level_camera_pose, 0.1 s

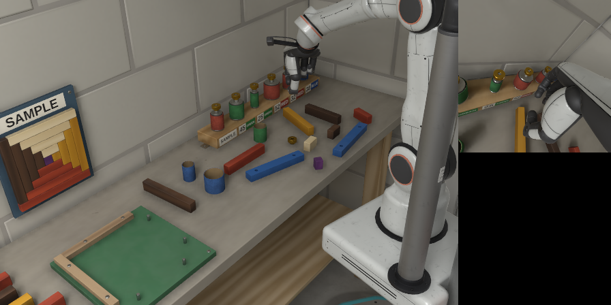R 156 726 1502, -9 100 1, -2 -1 100, 20, tips 24 37 155, 24 96 157, 9 62 105, -14 57 94, -30 55 84. Base. Camera 832, -3 54 84, 100 5 0
R539681626491600501498499600020t500500500i500500500m500500500r500500500l500500500 B500500500

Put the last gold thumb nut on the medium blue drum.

R538685612495600500507501600020m500500499
